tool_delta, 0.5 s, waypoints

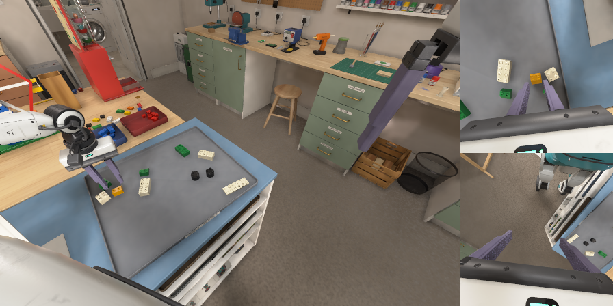R 269 181 183, 0 100 0, -94 0 34, 128. L -404 516 375, 0 100 0, -85 0 -53, 37. Base. Head 20 45. Camera 1369, 0 71 71, 100 0 0

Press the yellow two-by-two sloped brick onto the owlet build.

R500500500 L497501508500500500500 B500500500 E499500
